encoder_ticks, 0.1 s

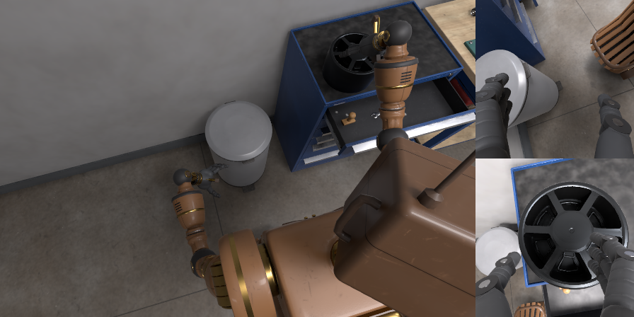R joints 50 26 84 22 -104 93, 718 -434 1145, 50 -5 -86, -12 -99 -1, 103, tips 0 -62 145, 23 59 147, 0 59 147, -23 59 147. L joints 5 19 87 -123 92 149, 477 227 772, 1 -61 -79, -86 40 -32, 126, tips 0 75 145, 23 -74 147, 0 -74 147, -23 -74 147. Torso joints 796. Camera 101 205 1975, 36 -7 -93, -27 -96 -3
2622,2341,3000,2299,861,3102,103,0,-62,145,23,59,147,0,59,147,-23,59,147,2109,2264,3033,644,3092,3748,126,0,75,145,23,-74,147,0,-74,147,-23,-74,147,796

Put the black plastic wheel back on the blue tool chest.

2591,2308,3075,2226,847,3205,97,0,-60,145,23,58,147,0,58,147,-23,58,147,2109,2264,3033,644,3091,3748,126,0,76,145,23,-74,147,0,-74,147,-23,-74,147,796
